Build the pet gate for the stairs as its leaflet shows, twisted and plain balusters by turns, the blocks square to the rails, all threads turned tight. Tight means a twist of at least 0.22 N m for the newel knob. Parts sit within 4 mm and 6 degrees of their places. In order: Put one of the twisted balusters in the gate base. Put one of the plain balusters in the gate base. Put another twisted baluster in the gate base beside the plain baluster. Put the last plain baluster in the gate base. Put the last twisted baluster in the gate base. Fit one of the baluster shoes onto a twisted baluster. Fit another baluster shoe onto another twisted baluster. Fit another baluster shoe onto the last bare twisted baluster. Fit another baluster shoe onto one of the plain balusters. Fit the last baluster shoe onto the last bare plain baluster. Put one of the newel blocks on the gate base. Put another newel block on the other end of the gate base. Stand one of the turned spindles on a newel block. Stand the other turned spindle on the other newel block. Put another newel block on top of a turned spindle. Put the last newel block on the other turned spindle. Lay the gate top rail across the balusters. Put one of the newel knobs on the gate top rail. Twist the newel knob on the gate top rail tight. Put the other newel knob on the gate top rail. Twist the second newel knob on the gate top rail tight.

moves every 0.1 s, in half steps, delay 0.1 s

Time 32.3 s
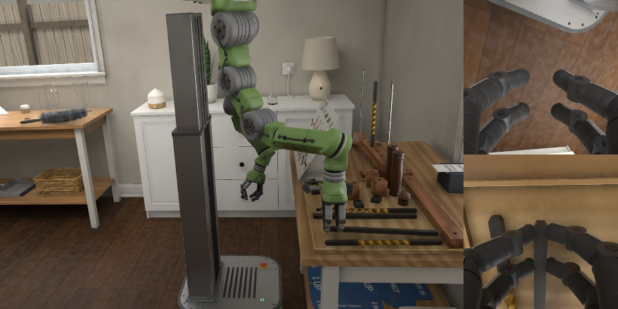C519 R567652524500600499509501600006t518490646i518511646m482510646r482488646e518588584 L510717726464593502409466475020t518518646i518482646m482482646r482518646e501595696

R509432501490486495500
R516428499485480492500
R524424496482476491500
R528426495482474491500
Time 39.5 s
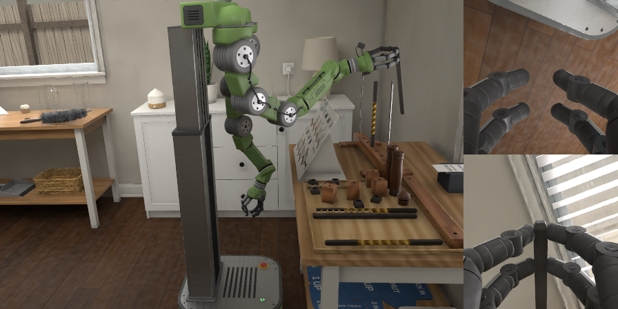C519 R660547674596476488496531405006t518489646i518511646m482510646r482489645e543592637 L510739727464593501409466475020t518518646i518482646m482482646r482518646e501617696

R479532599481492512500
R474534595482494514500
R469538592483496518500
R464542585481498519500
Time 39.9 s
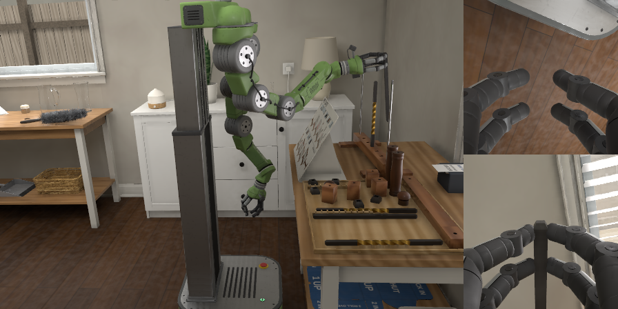C519 R656554695599485496498517401006t518490646i518511646m482510646r482489645e542589645 L510739727464593501409466475020t518518646i518482646m482482646r482518646e501617696

R466548570481498519500
R472552551483500518500
R483548531487500513500
R490542514492500507500
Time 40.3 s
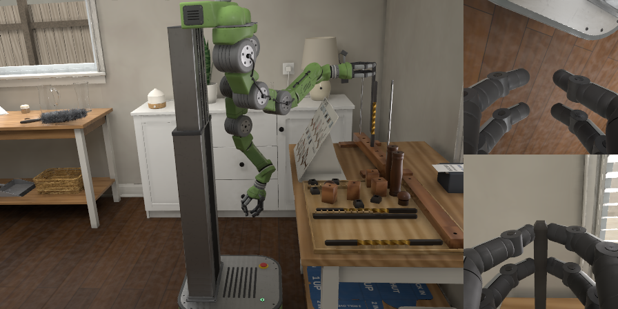C519 R650566709600498497497503400006t518490646i518511646m482510646r482489645e539585653 L510739727464593501409466475020t518518646i518482646m482482646r482518646e501617696

R497528503497500503500
R497514499
R497504497501500502500
hold
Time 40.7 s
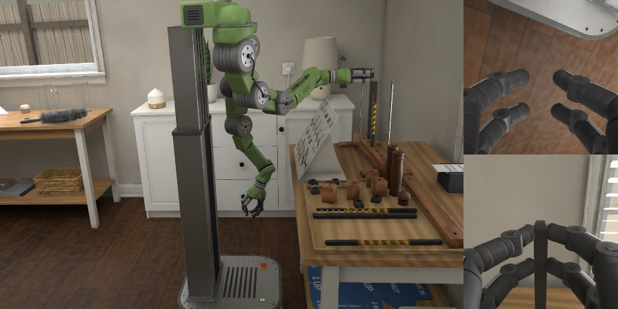C519 R649572711600500497497500400006t518490646i518511646m482510646r482488645e539585654 L510739727464593501409466475020t518518646i518482646m482482646r482518646e501617696

hold
hold
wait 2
R496494495
hold
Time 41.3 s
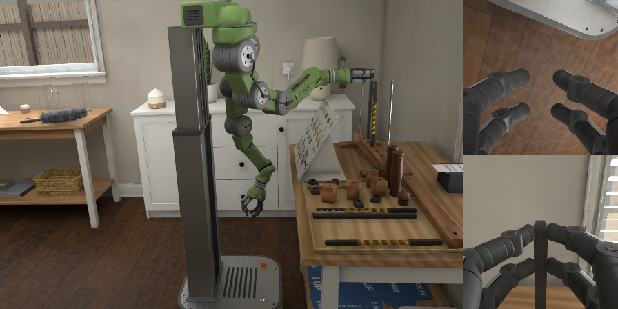C519 R649572711600501497497500400006t518490646i518511646m482510646r482488645e539585653 L510739727464593501409466475020t518518646i518482646m482482646r482518646e501617696

R498496494
hold
hold
R496498499
R496498501
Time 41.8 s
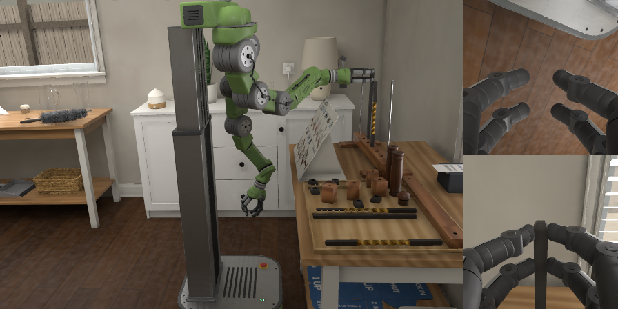C519 R649571710600501497497500400006t518490646i518511646m482510646r482488645e539585653 L510739727464593501409466475020t518518646i518482646m482482646r482518646e501617696

R496500501497500499500
R496502501
R496508501497500499500
R497510503497500499500
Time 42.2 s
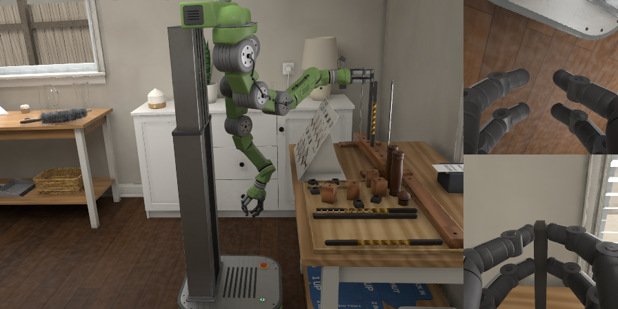C519 R649572711600500497497499400006t518490646i518511646m482510646r482488645e539585653 L510739727464593501409466475020t518518646i518482646m482482646r482518646e501617696

R498514501498500501500m500459470
R497518499
R497524497
R497528499
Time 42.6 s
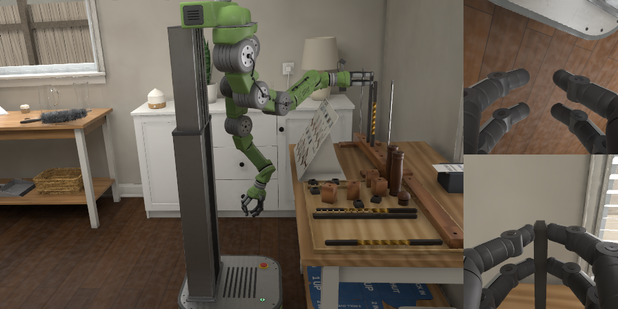C519 R649576711600500497497498400006t518490646i518511646m482510646r482488645e539586654 L510739727464593501409466475020t518518646i518482646m482482646r482518646e501617696

R497528499
R497526499
R497516499
R497506499
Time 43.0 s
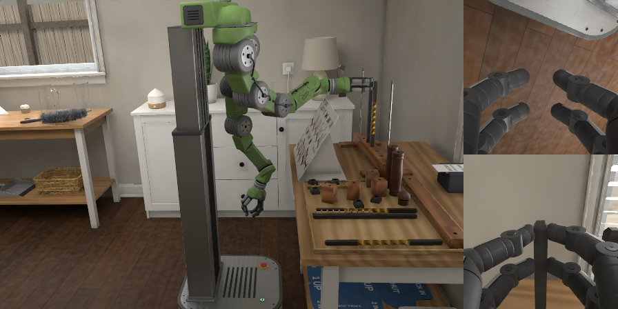C519 R649582711600500497497497400006t518490646i518511646m482510646r482488645e538587653 L510739727464593501409466475020t518518646i518482646m482482646r482518646e501617696

R497500497
R497500497
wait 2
Rt500515493i500477489m500477488r500521490
Rt499500500i500499500m500499500r500501500
Rt500499500i500501500m500501500r500499500
Rt500499500i500501500m500501500r500499500
Rt500499499i500501499m500501499r500499499
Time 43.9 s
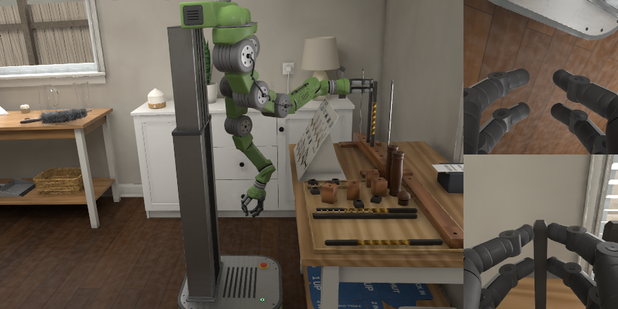C519 R649583711600500497497498400010t518487646i518513647m482512647r482486646e538588653 L510739727464593501409466475020t518518646i518482646m482482646r482518646e501617696

Rt500498499i500502499m500502499r500498499
Rt500492500i500508500m500509500r500492500
Rm500509500
Rr500495501
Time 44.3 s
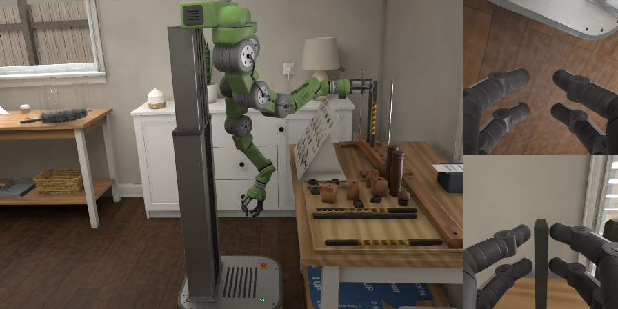C519 R649583711600500497497497400020t518482646i518518646m482517646r482482646e538588653 L510739727464593501409466475020t518518646i518482646m482482646r482518646e501617696

Rm500503500
R493496498
R487492498
R474486498
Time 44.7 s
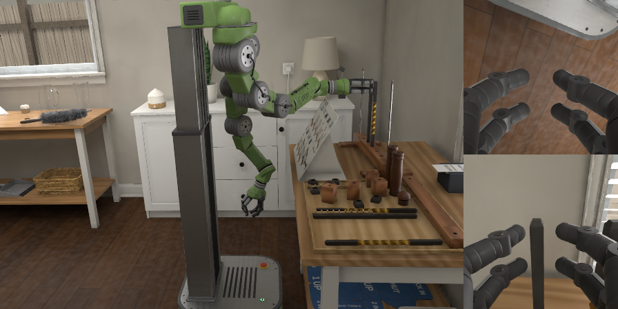C519 R649583711600500497497498400027t518479646i518522647m482522646r482478647e538588653 L510739727464593501409466475020t518518646i518482646m482482646r482518646e501617696

R460478498
R447472492504504499500
R439466480510508499500
R440466463518514498500
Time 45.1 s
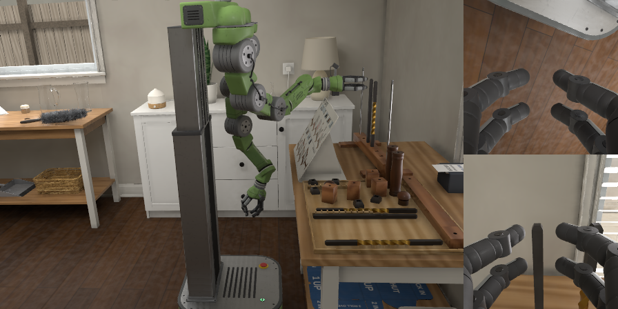C519 R640579710600500495495499400027t518479646i518522647m482522646r482478647e534590651 L510739727464593501409466475020t518518646i518482646m482482646r482518646e501617696

R446472442525520498500
R455478424529522499500
R463482411531524498500
R469486405531526498500
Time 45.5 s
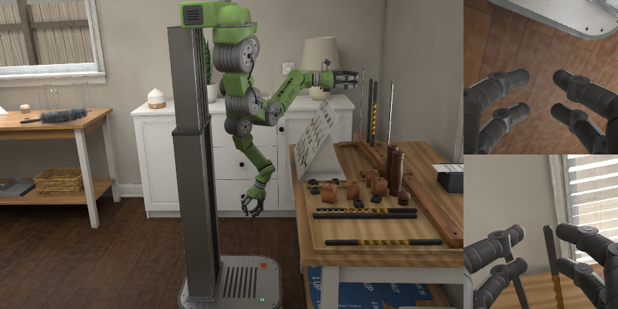C519 R629573697599502483483518403027t518479646i518522647m482522646r482478647e527594647 L510739727464593501409466475020t518518646i518482646m482482646r482518646e501617696

R472492402532528500500
R474496399534528500500e491518471
R474498399533526498500e490520470
R474502401531526498500e490516470
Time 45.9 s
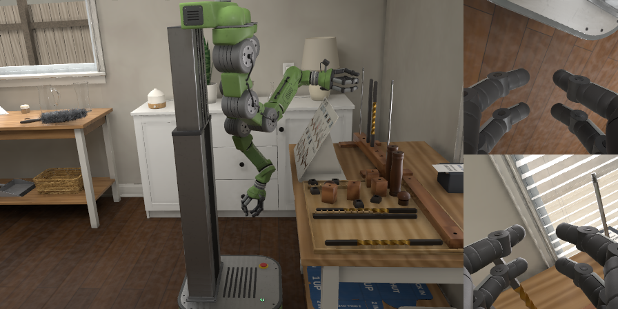C519 R623572677594508467467539414027t518479646i518522647m482522646r482478647e524598641 L510739727464593501409466475020t518518646i518482646m482482646r482518646e501617696

R474504399532528500500e493510471
R474506399532528500500e493510471
R474508401531528498500e492510469
R475512403531528498500e494508468
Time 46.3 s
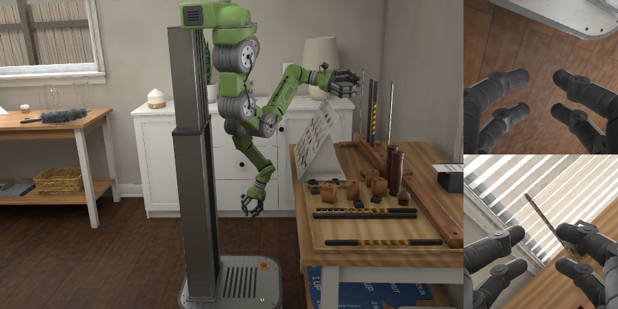C519 R618574656587517454453557432027t518479646i518522647m482522646r482478647e522601633 L510739727464593501409466475020t518518646i518482646m482482646r482518646e501617696

R477514402531528498500e494508468
R478516404531528498500e495508470
R478520406531528498500e495508470
R478522406529528499500e495506470
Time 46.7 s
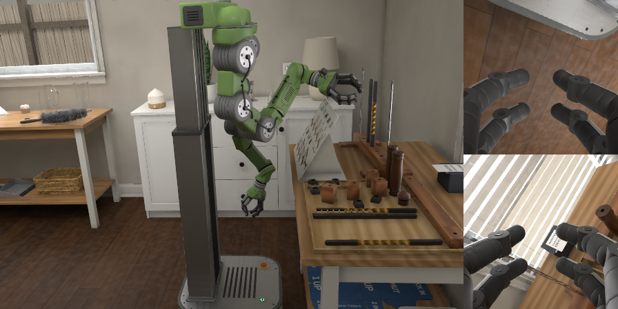C519 R613577636578528443443570457027t518479646i518522647m482522646r482478647e520603627 L510739727464593501409466475020t518518646i518482646m482482646r482518646e501617696

R478522406529528499500e495506470
R479524408531528498500e495506470
R479526410531528498500e497504472
R478528413529528499500e495504472
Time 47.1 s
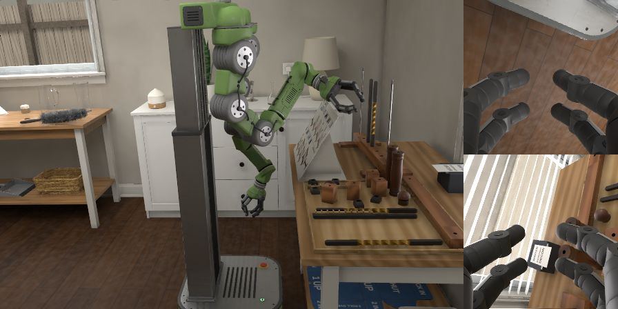C519 R608583617567540437439577484027t518479646i518522647m482522646r482478647e518605620 L510739727464593501409466475020t518518646i518482646m482482646r482518646e501617696

R478530413527528500500e496504474
R479530414527528500500e496502476
R477532417529528499500e497502478
R478532419529528499500 Le504496505
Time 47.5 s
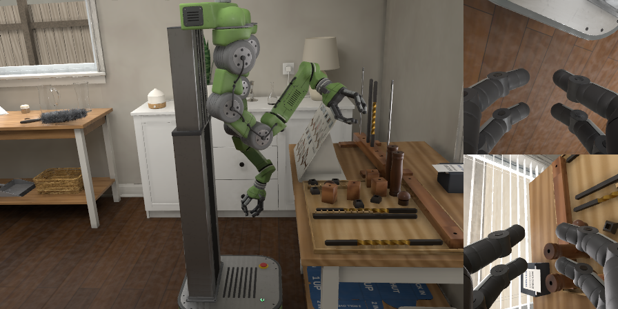C519 R603590598554553435439578513027t518479646i518522647m482522646r482478647e517606614 L510739727464593501409466475020t518518646i518482646m482482646r482518646e501617696

R477536421528528502500
R477536423528528502500
R477538423528528502500
R476536426527528500500
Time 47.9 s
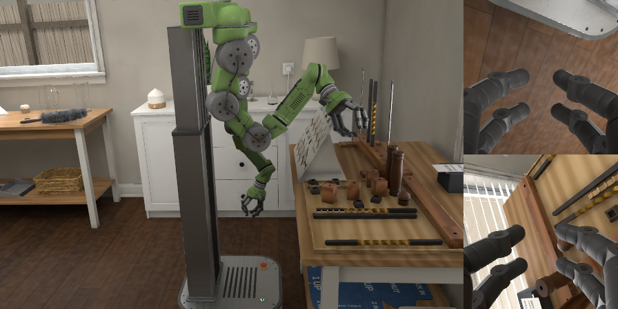C519 R598598581541567438444572541027t518479646i518522647m482522646r482478647e516606609 L510739727464593502409466475020t518518646i518482646m482482646r482518646e501617696

R477536428527528500500
R475538428528526502500
R475540428528526502500
R475542430528526502500
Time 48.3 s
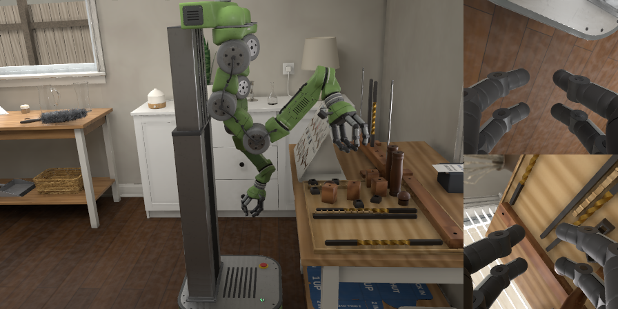C519 R593607566529580447455560565027t518479646i518522647m482522646r482478647e516607605 L510739726464593502409466475020t518518646i518482646m482482646r482518646e501617696

R473542431528528502500
R473540431530528501500
R472542431530526501500
R469542430527526500500
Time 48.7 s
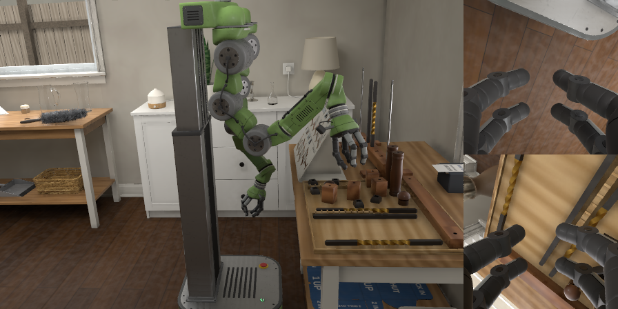C519 R588616551519590461469543585027t518479646i518522647m482522646r482478647e519607599 L510739726464593502409466475020t518518646i518482646m482482646r482518646e501617696

R468542428527526500500
R467540429527528500500
R465540429527528500500
R461540431527526500500e505488456
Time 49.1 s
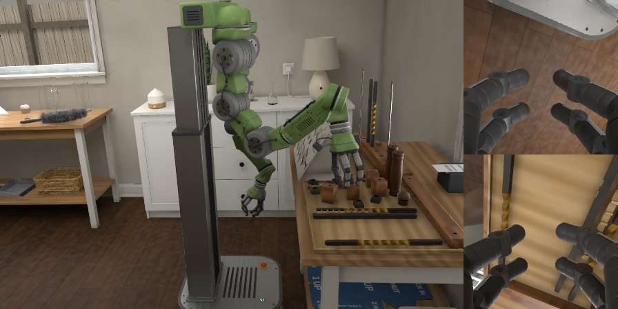C519 R581626537513597477488524596027t518479646i518522647m482522646r482478647e521606591 L510739726464593502409466475020t518518646i518482646m482482646r482518646e501617696

R456538430527526500500e502484455
R455536431525528500500e499486452 Le497502499
R453536431525528500500
R452532436525526498500
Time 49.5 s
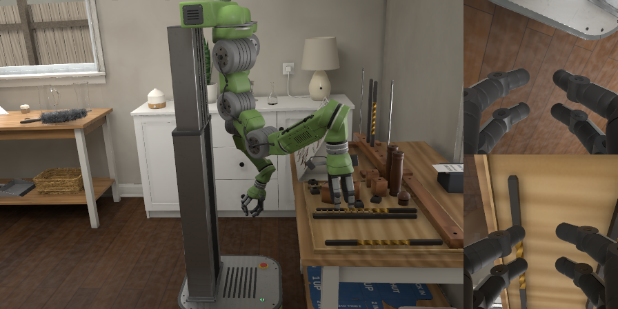C519 R572635522510599496507504600027t518479646i518522647m482522646r482478647e521603581 L510739727465593502409466475020t518518646i518482646m482482646r482518646e502617696

R456526443521524500500
R465520457516518499500
R476512472510512499500
R486506488504506501500
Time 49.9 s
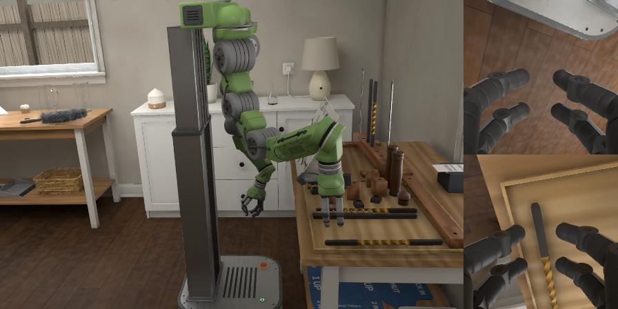C519 R564640511511599510523488597027t518479646i518522647m482522646r482478647e521601570 L510739726464593502409466475020t518518646i518482646m482482646r482518646e501617696

R495500497
hold
hold
R498498501
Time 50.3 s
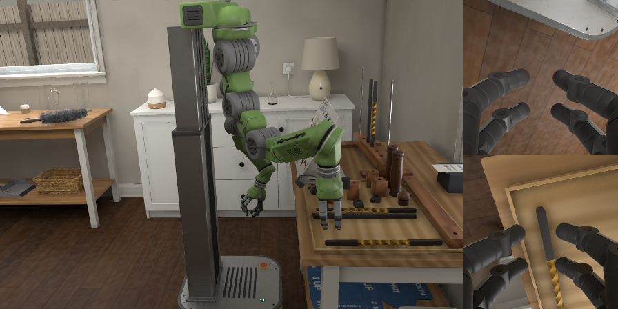C519 R563641510511599511524487596027t518479646i518522647m482522646r482478647e521600568 L510739726464593502409466475020t518518646i518482646m482482646r482518646e501617696

hold
R499498503
R499500504
hold
R499498504
hold
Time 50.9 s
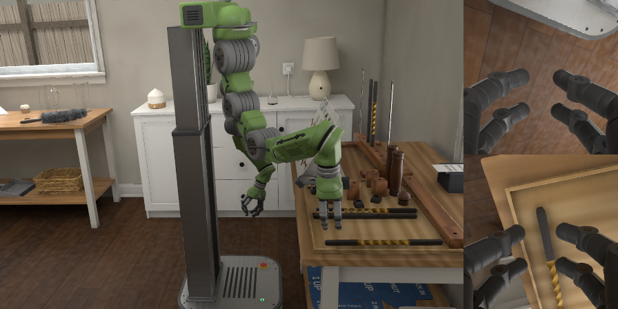C519 R563641510511599511524487596027t518479646i518522647m482522646r482478647e521601568 L510739726464593502409466475020t518518646i518482646m482482646r482518646e501617696

hold
hold
B501509500
B502523500
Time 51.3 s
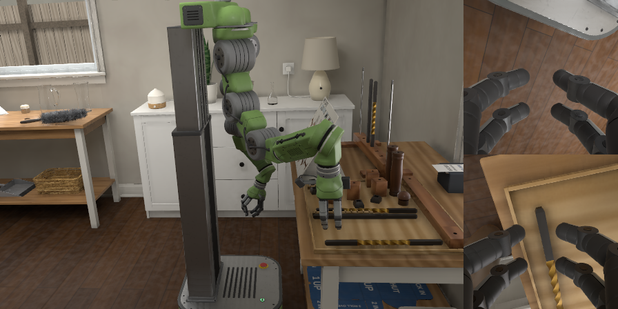C519 R563641510511599511524487596027t518479646i518522647m482522646r482478647e521601568 L510739726464593502409466475020t518518646i518482646m482482646r482518646e501617696

B504535500
B504535501
B503524501
hold
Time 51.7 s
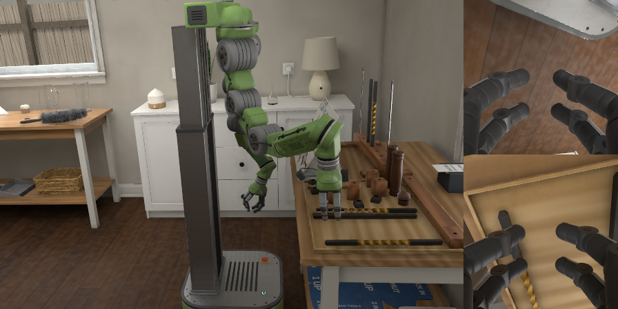C519 R566640525511599510524488596027t518479646i518522647m482522646r482478647e523601581 L513740740464593501409466475020t518518646i518482646m482482646r482518646e504617708

hold
hold
hold
hold
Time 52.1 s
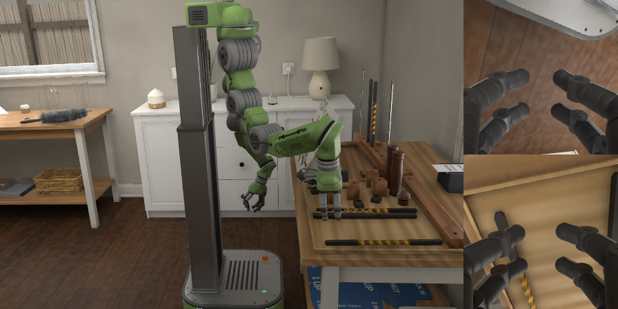C519 R566642523511599511524487596027t518479646i518522647m482522646r482478647e524600582 L513739739464593502409466475020t518518646i518482646m482482646r482518646e504617710

hold
hold
hold
hold
